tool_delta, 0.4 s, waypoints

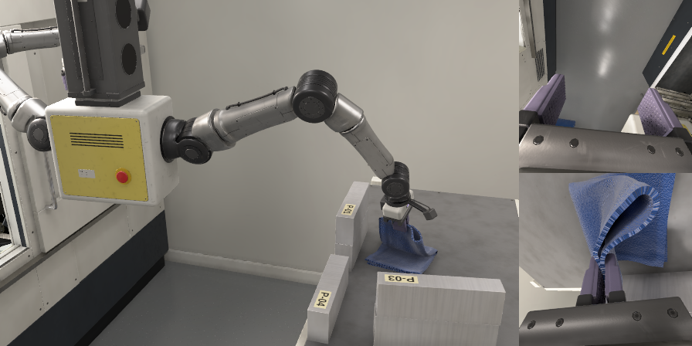R 382 713 1369, 22 93 29, -56 36 -75, 5. L -640 394 1879, 0 100 0, 97 0 -24, 94. Camera 2082, -1 37 93, 100 3 0

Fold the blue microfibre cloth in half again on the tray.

R500497499504500501495 L500500500
